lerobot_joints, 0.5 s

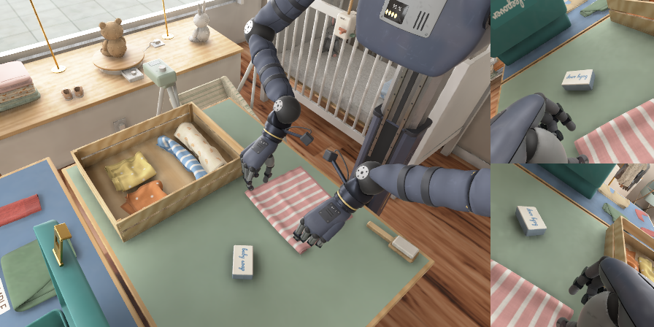R joints 20 37 -69 107 -4 -65 82, 418 -110 866, 1 11 -99, 100 -8 0, 21, tips 15 22 124, 15 72 125, 6 44 74, -10 40 66, -22 39 60. L joints 63 34 -122 104 2 -53 119, 432 89 865, -2 -18 -98, -100 7 0, 22, tips 15 -21 125, 15 -72 125, 6 -43 74, -10 -41 66, -21 -39 60. Torso joints 879. Base. Camera 870 332 1604, -46 -51 -72, -77 64 3
{"right_j1.pos": 20.0, "right_j2.pos": 36.6, "right_j3.pos": -69.0, "right_j4.pos": 107.4, "right_j5.pos": -4.3, "right_j6.pos": -65.5, "right_j7.pos": 82.0, "right_grip.pos": 22, "right_thumb_x.pos": 14.9, "right_thumb_y.pos": 21.9, "right_thumb_z.pos": 124.1, "right_index_x.pos": 15.2, "right_index_y.pos": 71.9, "right_index_z.pos": 125.1, "right_middle_x.pos": 6.4, "right_middle_y.pos": 43.7, "right_middle_z.pos": 74.3, "right_ring_x.pos": -9.8, "right_ring_y.pos": 40.0, "right_ring_z.pos": 66.2, "right_little_x.pos": -21.5, "right_little_y.pos": 39.3, "right_little_z.pos": 59.9, "left_j1.pos": 63.2, "left_j2.pos": 33.5, "left_j3.pos": -122.0, "left_j4.pos": 104.2, "left_j5.pos": 2.4, "left_j6.pos": -53.3, "left_j7.pos": 118.6, "left_grip.pos": 23, "left_thumb_x.pos": 15.0, "left_thumb_y.pos": -21.0, "left_thumb_z.pos": 124.6, "left_index_x.pos": 15.4, "left_index_y.pos": -72.4, "left_index_z.pos": 125.2, "left_middle_x.pos": 6.2, "left_middle_y.pos": -43.4, "left_middle_z.pos": 74.5, "left_ring_x.pos": -9.6, "left_ring_y.pos": -40.7, "left_ring_z.pos": 65.5, "left_little_x.pos": -21.2, "left_little_y.pos": -39.2, "left_little_z.pos": 59.6, "t1.pos": 879.4, "forward.pos": 0.0, "left.pos": 0.0, "turn_left.pos": 0.0}

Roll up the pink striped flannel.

{"right_j1.pos": 19.4, "right_j2.pos": 35.9, "right_j3.pos": -68.8, "right_j4.pos": 104.7, "right_j5.pos": -5.2, "right_j6.pos": -63.6, "right_j7.pos": 82.7, "right_grip.pos": 22, "right_thumb_x.pos": 15.0, "right_thumb_y.pos": 22.1, "right_thumb_z.pos": 124.1, "right_index_x.pos": 15.1, "right_index_y.pos": 71.7, "right_index_z.pos": 125.1, "right_middle_x.pos": 6.3, "right_middle_y.pos": 43.4, "right_middle_z.pos": 73.8, "right_ring_x.pos": -9.9, "right_ring_y.pos": 40.0, "right_ring_z.pos": 66.0, "right_little_x.pos": -21.4, "right_little_y.pos": 39.3, "right_little_z.pos": 60.0, "left_j1.pos": 61.7, "left_j2.pos": 32.3, "left_j3.pos": -121.6, "left_j4.pos": 101.0, "left_j5.pos": 1.6, "left_j6.pos": -51.5, "left_j7.pos": 118.7, "left_grip.pos": 23, "left_thumb_x.pos": 15.1, "left_thumb_y.pos": -21.3, "left_thumb_z.pos": 124.3, "left_index_x.pos": 15.3, "left_index_y.pos": -72.4, "left_index_z.pos": 125.2, "left_middle_x.pos": 6.2, "left_middle_y.pos": -43.4, "left_middle_z.pos": 74.5, "left_ring_x.pos": -9.7, "left_ring_y.pos": -40.7, "left_ring_z.pos": 65.3, "left_little_x.pos": -21.0, "left_little_y.pos": -38.7, "left_little_z.pos": 59.9, "t1.pos": 879.4, "forward.pos": 0.0, "left.pos": 0.0, "turn_left.pos": 0.0}
